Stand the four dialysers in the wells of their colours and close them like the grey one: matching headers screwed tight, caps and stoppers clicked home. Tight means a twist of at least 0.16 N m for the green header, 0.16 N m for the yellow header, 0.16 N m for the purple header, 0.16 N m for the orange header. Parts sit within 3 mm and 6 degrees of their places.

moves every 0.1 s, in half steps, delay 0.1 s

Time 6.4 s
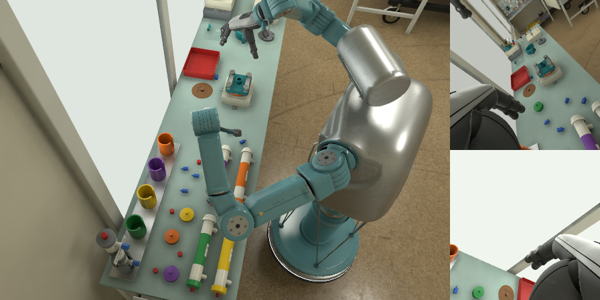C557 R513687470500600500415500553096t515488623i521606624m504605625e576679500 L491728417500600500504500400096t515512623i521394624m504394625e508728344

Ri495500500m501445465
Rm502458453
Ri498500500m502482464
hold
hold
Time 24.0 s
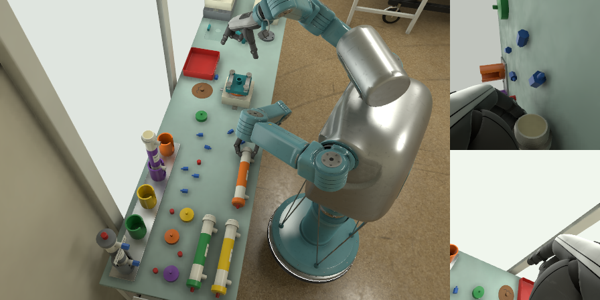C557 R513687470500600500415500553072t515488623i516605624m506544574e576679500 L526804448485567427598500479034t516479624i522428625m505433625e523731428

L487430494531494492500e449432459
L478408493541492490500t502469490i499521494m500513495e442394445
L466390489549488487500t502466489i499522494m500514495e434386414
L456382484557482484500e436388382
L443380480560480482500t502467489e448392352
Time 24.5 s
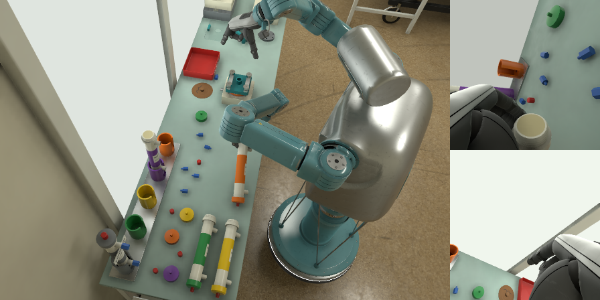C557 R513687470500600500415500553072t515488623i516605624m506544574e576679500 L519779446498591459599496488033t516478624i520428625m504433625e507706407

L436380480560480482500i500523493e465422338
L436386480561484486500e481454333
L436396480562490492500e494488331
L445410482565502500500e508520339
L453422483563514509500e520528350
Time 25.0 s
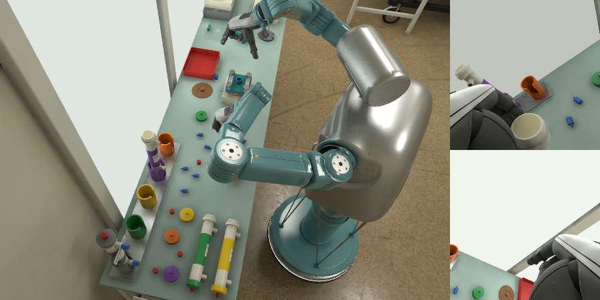C557 R513687470500600500415500553072t515488623i516605624m506544574e576679500 L503751443510598518599491493032t515478623i521428625m504433626e503696363

L458428492549526508500
L455430501532538505500
L433438511514546500500
L410444519504550499500
L391454527503548501500
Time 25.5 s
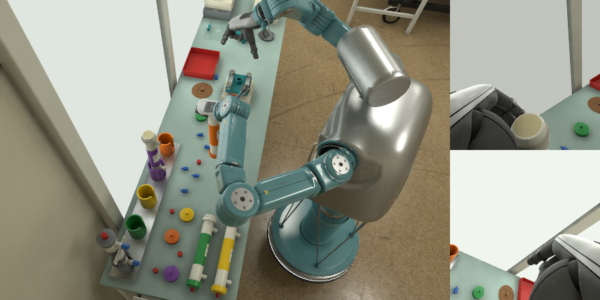C557 R513687470500600500415500553072t515488623i516605624m506544574e576679500 L487733445519590539590499457032t515478624i521428625m504433626e508700343

L380464529503542501500
L380474529501532502500e476496569
L383482527499524503500
L394492525499516503500
L405500522498510501500
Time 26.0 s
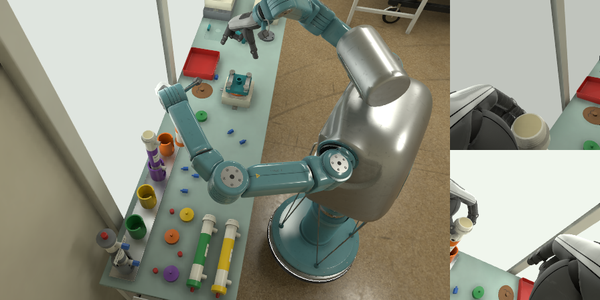C557 R513687470500600500415500553072t515488623i516605624m506544574e576679500 L456726452529590533575500433032t515478624i521428625m504433626e502701363

L424504519
L447504514
L471504507
hold
hold
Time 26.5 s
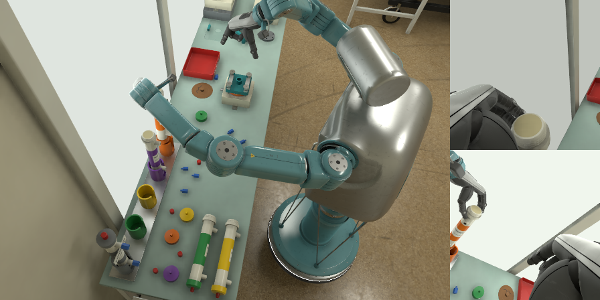C557 R513687470500600500415500553072t515488623i516605624m506544574e576679500 L444727456530590532573500432032t515478624i521428625m504433626e501701379

hold
hold
L500498500
L499500498504498499500t502468489m501514494
L499502496515496497500
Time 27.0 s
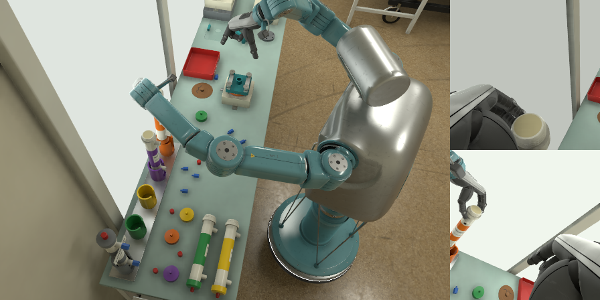C557 R513687470500600500415500553072t515488623i516605624m506544574e576679500 L444727456530590532574500432032t515478624i521428625m504433626e501701379

L500504493519496497500
L501508494512498497500
L502512499
L501514502
L500510500
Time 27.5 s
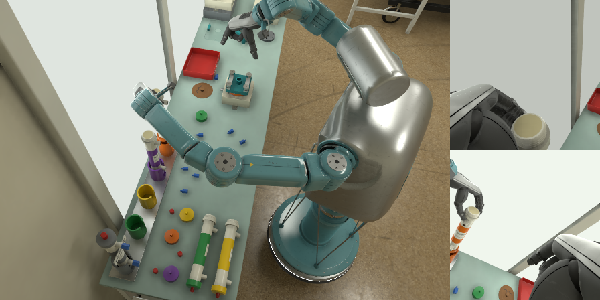C557 R513687470500600500415500553072t515488623i516605624m506544574e576679500 L444730455531586542575505434032t514478623i521429625m504433625e500705373

L500504500
hold
hold
hold
L503506501
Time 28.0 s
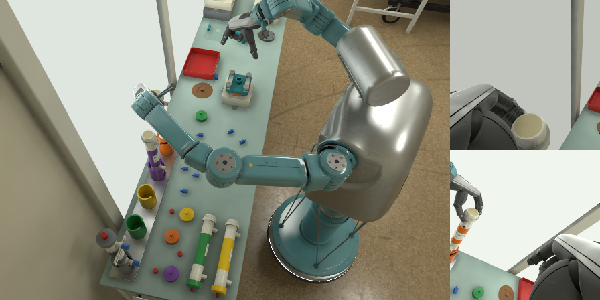C557 R513687470500600500415500553072t515488623i516605624m506544574e576679500 L444731455531586542575505434032t514478623i521429625m504433625e500706373

L504514499e502500489
L503522501
L500526500
L499538498502498499500
L498544497502494499500
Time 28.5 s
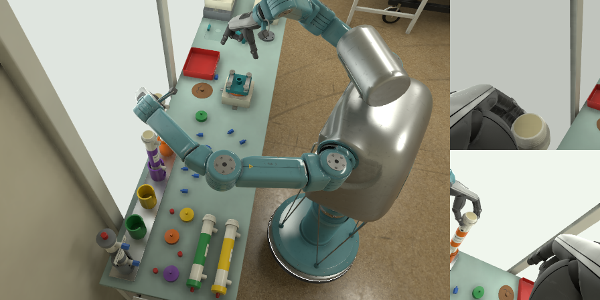C557 R513687470500600500415500553072t515488623i516605624m506544574e576679500 L444737455531586542575505434032t514478623i521429625m504433625e500708371

L501548497
L502546499
L500536500
L500522500
L500508500
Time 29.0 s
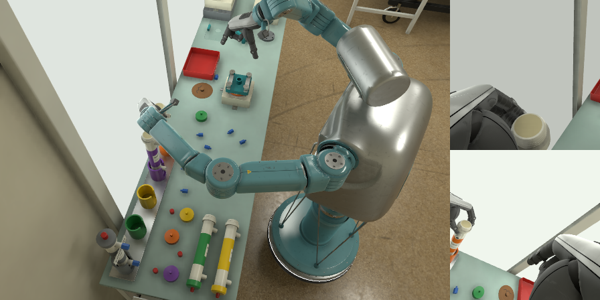C557 R513687470500600500415500553072t515488623i516605624m506544574e576679500 L444749455530585543577505436032t514478623i521429625m504433625e500714369

hold
L500498500
hold
L500500500t502475494i500517496m500511496
Lt501492499i500506499m500504499
L500502500t500501500i500499500m500499500
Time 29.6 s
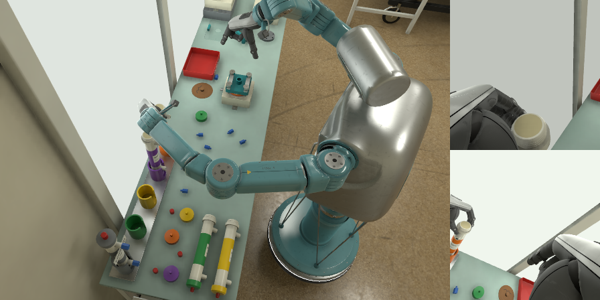C557 R513687470500600500415500553072t515488623i516605624m506544574e576679500 L444749455530585543577505436033t514479624i521428625m504433626e500714369

Lt500501500
Lt500501500i500499500m500498500
Lt500501500i500498500m500498500
Lt500504500i500495500m500492500
Lt500510500i500488500m500486500
Lt501509500m500487499
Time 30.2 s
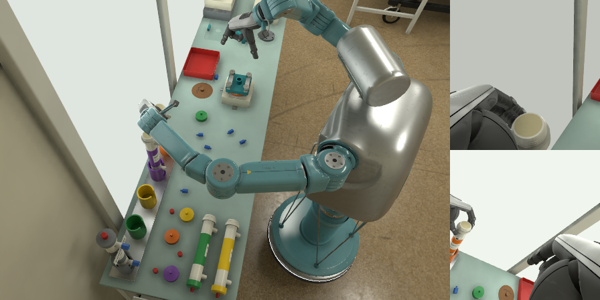C557 R513687470500600500415500553072t515488623i516605624m506544574e576679500 L444749455530585543577505436047t514485624i521421625m504424626e500715369

Li500495500
L499496498m500497500
L498472497
L496446493498500501500
L495420489491496508500e502448499
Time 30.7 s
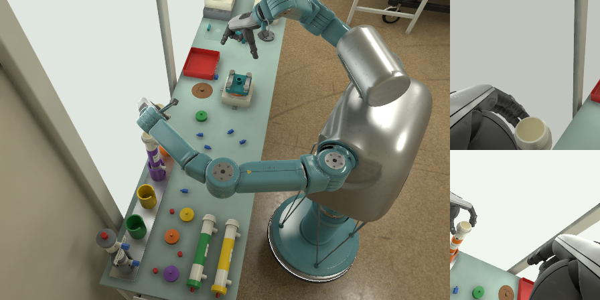C557 R513687470500600500415500553072t515488623i516605624m506544574e576679500 L444745455530585543577505436060t515491624i521416625m504416625e500714369

L500408486483492514500e506430494
L522404486476490518500
L546414486472488519500
L557444489473488518500
L562482492473488518500
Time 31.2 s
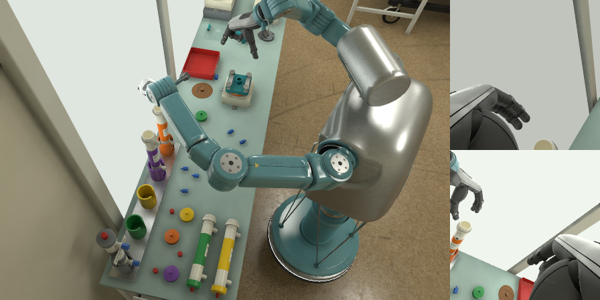C557 R513687470500600500415500553072t515488623i516605624m506544574e576679500 L449723450514595527581505442060t515491624i521416625m504416626e502697366

L574528496466486520500
L588562499457482522500
L595586502449480524500e504470545
L593600503443478526500e502472583
L589608504442476524500e502486616
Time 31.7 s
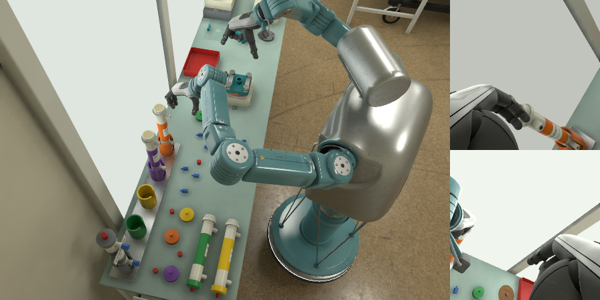C557 R513687470500600500415500553072t515488623i516605624m506544574e576679500 L470736448492599489589503454060t515491624i521416625m504416626e505688366

L586610503442478521500
L583612502443480519500
L580614502446480516500
L578612501453482512500e535572635
L574608499461484509500e540578611
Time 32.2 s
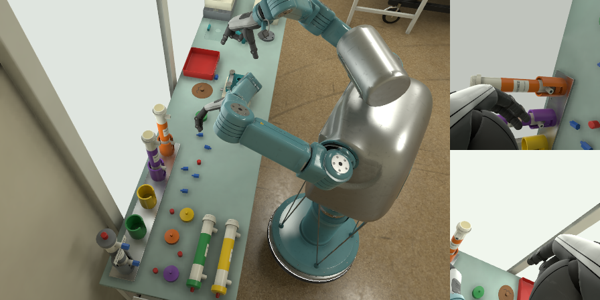C557 R513687470500600500415500553072t515488623i516605624m506544574e576679500 L492766447482577439596501472060t515491624i521416625m504416626e507693402

L562590500473490506500
L548568500484494501500
L525538498
hold
hold
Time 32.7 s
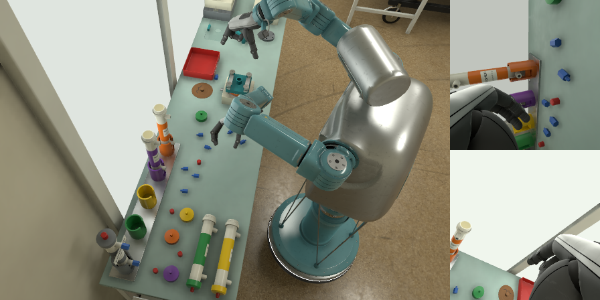C557 R513687470500600500415500553072t515488623i516605624m506544574e576679500 L505783446484564425598500479060t515491624i521416625m504416626e515710421

hold
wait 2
B499502500
B496510500
L500500500 B492522500
B488534500
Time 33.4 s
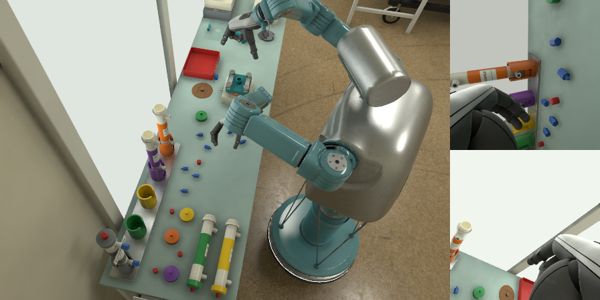C557 R512687468500600500415500553072t515488623i516605624m506544574e575679495 L504783443484564425598500479060t515491624i521416625m504416626e514710416

B485543500
B483550500
B481555501
B480558501
B480559500
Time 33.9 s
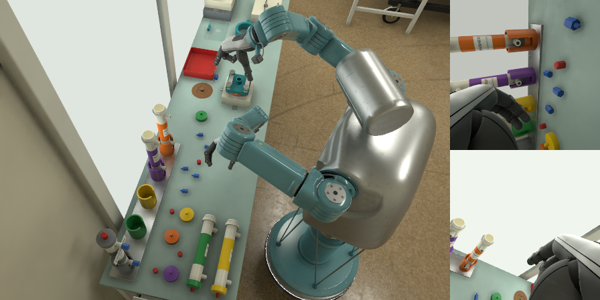C557 R506687443500600500415500553072t515488623i516605624m506544574e570679473 L499783419484564425598500479060t515491624i521416625m504416626e509710394

B480557500
B482552500
B484545500
B487536500
B491526500
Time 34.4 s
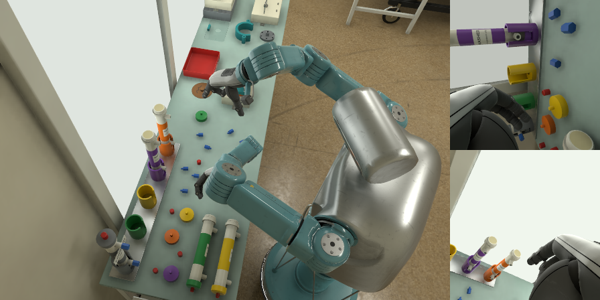C557 R499687411500600500415500553072t515488623i516605624m506544574e562679441 L491783387485565425598500479060t515491624i521416625m504416626e501710362

L501500502498500501500 B495515500
hold
hold
hold
hold
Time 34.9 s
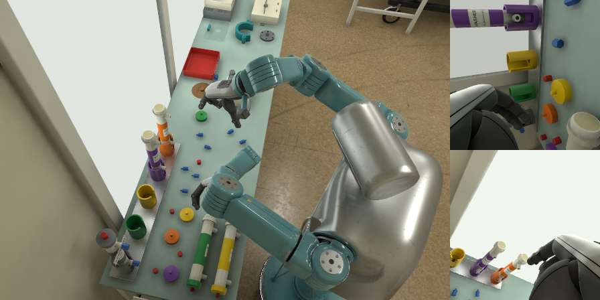C557 R497687403500600500415500553072t515488623i516605624m506544574e561679433 L489783379484564425598500479060t515491624i521416625m504416626e500710354

hold
hold
hold
L498526494
L498552487
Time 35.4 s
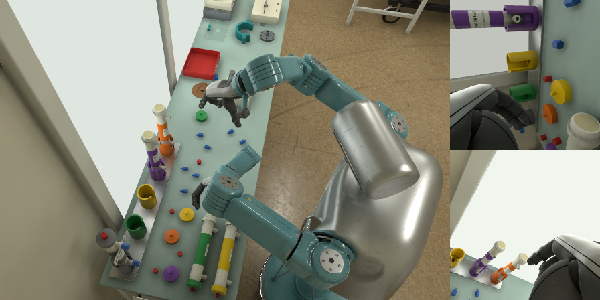C557 R497687404500600500415500553072t515488623i516605624m506544574e561679434 L490783379484564425598500479060t515491624i521416625m504416626e500710355

L498572482
L497580481
L497572481
L497552485t500495501i500503500m500503500e506530501
L497530492t500493501i500505500m500505500
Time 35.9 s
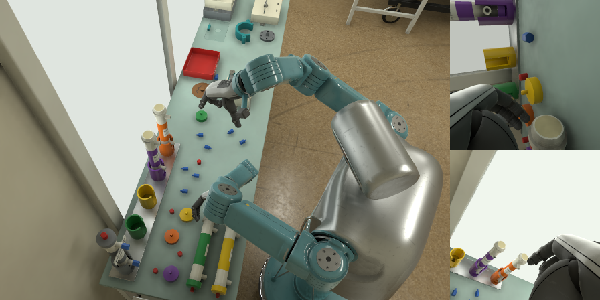C557 R497687403500600500415500553072t515488623i516605624m506544574e561679434 L489801375484564425598500480060t515491624i521416625m504416626e500723354

Lt500494500i500505500m500505500
L500502500t500496500i500505500m500505500
Lt500497500i500505500m500505500
Lt500496500i500505500m500505500
Li500505500m500505500
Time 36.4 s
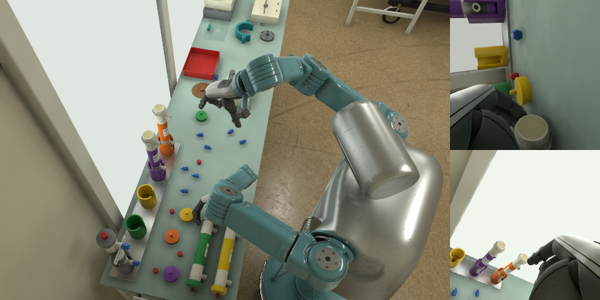C557 R497687403500600500415500553072t515488623i516605624m506544574e561679434 L488805374484564425598500479045t515484625i521424625m504424626e501725354

Lt500496500i500505500m500505500
Lt500501500i500499500m500506500
Li500499500m500506500
Lm500506500
Lt500494499i500504499m500502499
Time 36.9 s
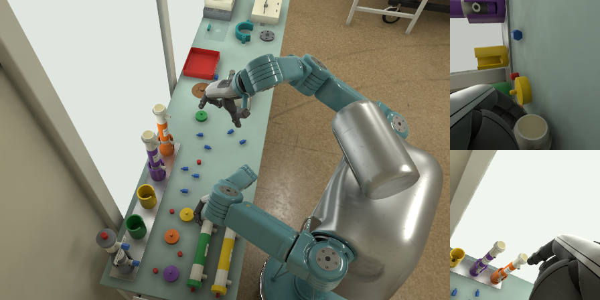C557 R497687403500600500415500553072t515488623i516605624m506544574e561679434 L488805374484564425598500479040t515483625i521425626m504431626e501725354

Lt501483497i499510498m500503498
Lt501480496i499511498m500504498
Lt501480496i499512498m500506498
Lt502479495i500515497m500509497
Lt502477494i500516496
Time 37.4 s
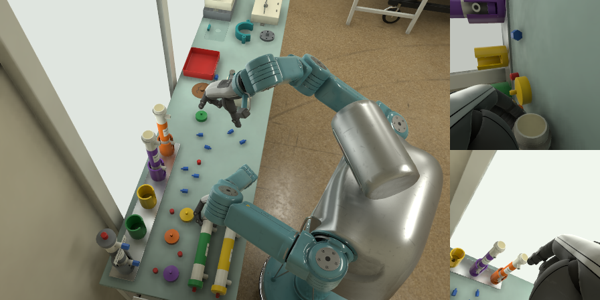C557 R497687403500600500415500553072t515488623i516605624m506544574e561679434 L488805374484564425598500479034t515479624i521427625m504431625e501725354

Lt502475494i500518496m501511497
Lt502474493
L500496500503500501500i499518495m500511496
L497480499509500499500t502472492i499518495m500511496
L493460497518498495500
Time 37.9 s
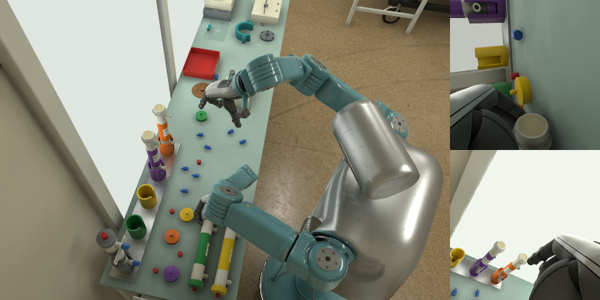C557 R497687403500600500415500553072t515488623i516605624m506544574e561679434 L489805374484565425598500479033t515479624i521428625m504432625e500724354

L487436494529496493500t502471491i500519495
L480416492538492492500t502469490i500520494m500512496
L472398490547488488500t502466488i500522493m500513495e454410394
L460386486552484485500e462412374
L450384483556482482500m501513495e473430355
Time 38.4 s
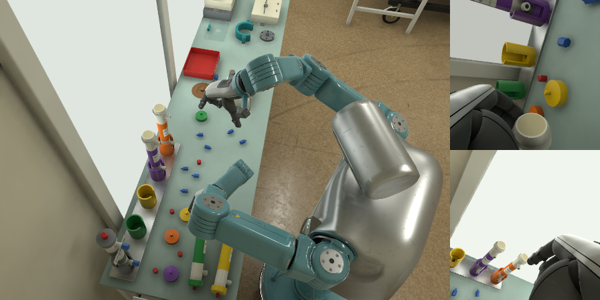C557 R497687403500600500415500553072t515488623i516605624m506544574e561679434 L484787373493585448599499485032t516478624i521428625m504433625e490707336

L442388481558480483500t502467489i500523493e488450347
L438392479559482485500e502470347
L438396479562486488500e513492357
L443406480561498498500e525506364
L452418482560510508500e533520373
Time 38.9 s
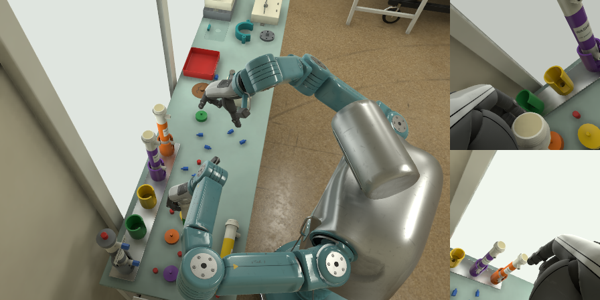C557 R497687403500600500415500553072t515488623i516605624m506544574e561679434 L468755370511599507599489496031t515477624i522429625m504433625e489696289

L455422487553524508500e537528389
L453420488544538505500e536524416
L444426492526550502500e522510457
L434434498510558501500e499498503
L420446503503556501500e480494539
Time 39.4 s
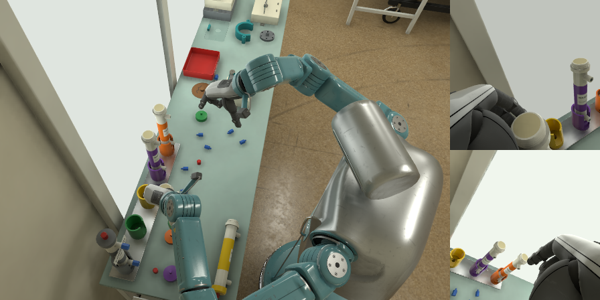C557 R497687403500600500415500553072t515488623i516605624m506544574e561679434 L455734368517590540593499462031t515477624i523429625m504433625e496700272

L408458503501548502500e470492563
L406474500500538500500e468494579
L411486499501524502500
L422498499501510502500
L438504498
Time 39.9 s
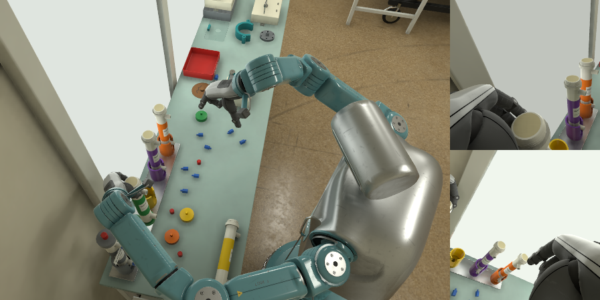C557 R497687403500600500415500553072t515488623i516605624m506544574e561679434 L434726368530590533574500433031t515477624i523429625m504433625e489699288

L459504496
hold
L496500498
hold
hold
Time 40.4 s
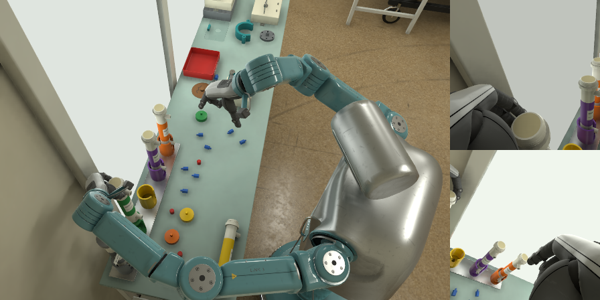C557 R497687403500600500415500553072t515488623i516605624m506544574e561679433 L425727367530590533574500433031t515477624i523429625m504433625e487700297

L499506498499496503500
L501514497501492504500
L501518494502490503500t505468489
L501514494501490502500
L503508498
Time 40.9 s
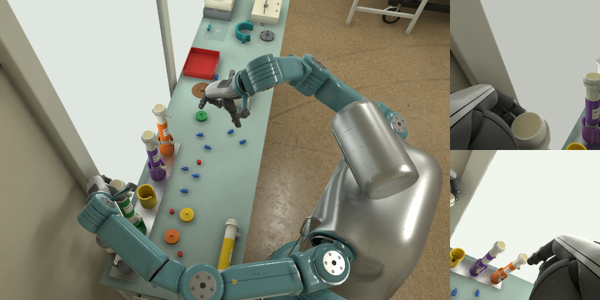C557 R497687403500600500415500553072t515488623i516605624m506544574e561679434 L424730367526590534577502436031t515477624i523429625m504433625e487701293

hold
hold
hold
L499500503
L499502506
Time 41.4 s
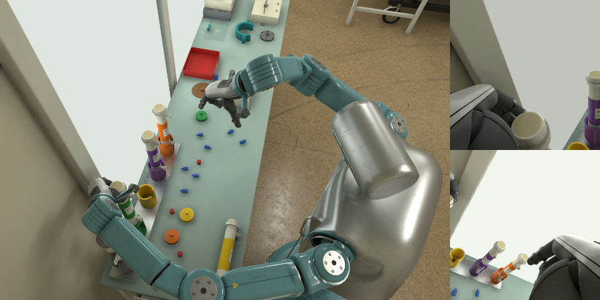C557 R497687403500600500415500553072t515488623i516605624m506544574e561679434 L425731367525590535579502438030t516477624i523429625m504434625e487702292

L499506506
L499512503
L500520500
L501528497
L501538494503502501500
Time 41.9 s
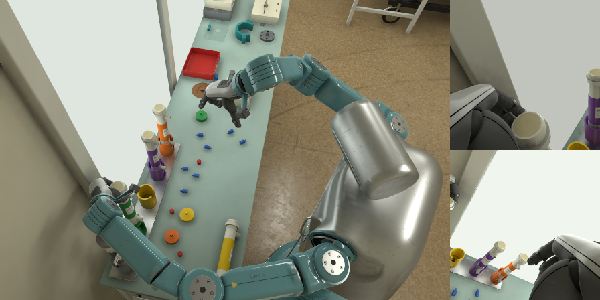C557 R497687403500600500415500553072t515488623i516605624m506544574e561679434 L424734367525590535579502438030t516477624i523429625m504434625e487703292

L501544494506504501500
L499548496e498516494
L501546497e498514497
L502534499
L500524500
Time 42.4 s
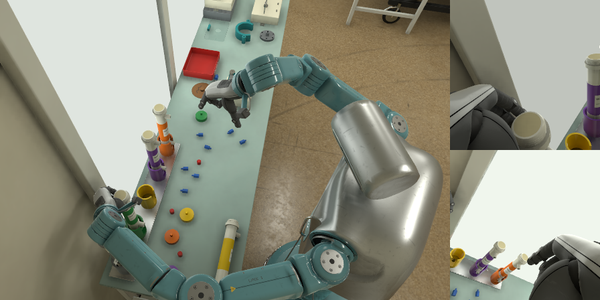C557 R497687403500600500415500553072t515488623i516605624m506544574e561679434 L425747366525590536577504437030t516477624i522429625m504434625e487709289

hold
L500502500
hold
hold
L500500500t501483496i498512497m500506498
L500502500t500501500i500501500m500501500
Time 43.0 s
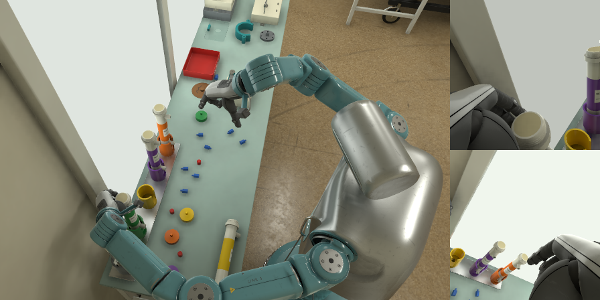C557 R497687403500600500415500553072t515488623i516605624m506544574e561679434 L425750367525590536577504437030t516477624i522429625m504434625e487710289

Li500499500m500499500
Lt500501500i501499500m500498500
Lt500501500i500498500m500497500
Li500498500m500497500
Lt500507500i500491500m500489500
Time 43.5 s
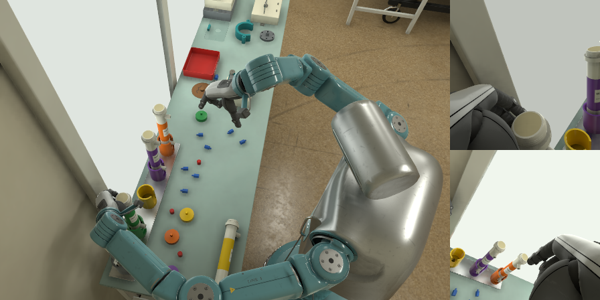C557 R497687403500600500415500553072t515488623i516605624m506544574e561679434 L425750367525590536577504437037t516480624i522426625m504431625e487710289

Lt499511500i499488500m500485500
Lt499509500i499491500
L500496500i499497500
L498474497
L496448493498500501500
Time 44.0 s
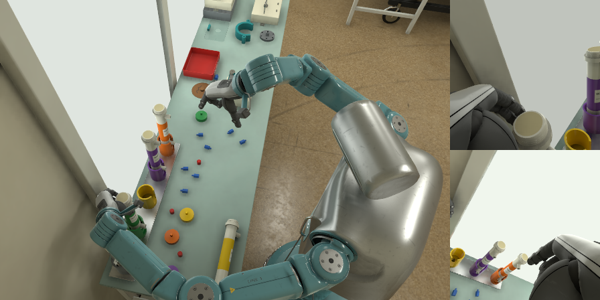C557 R497687403500600500415500553072t515488623i516605624m506544574e561679434 L424748366525590537578504437059t515490624i521416625m504416625e487709289

L496428493493498504500
L496420498488496508500
L502432518487494509500
L509456542485494510500e499458532
L519480562483492511500e498460537
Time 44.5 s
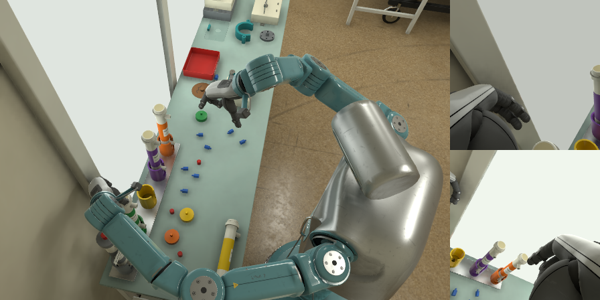C557 R497687403500600500415500553072t515488623i516605624m506544574e561679434 L424731369518594528580503440060t515491624i521416625m504416625e488699294

L535500571481492515500e500468533
L561524560475490517500e506470516
L590544541470486520500e509464503
L608558522466484520500e508466509
L615566510461482521500e507466529
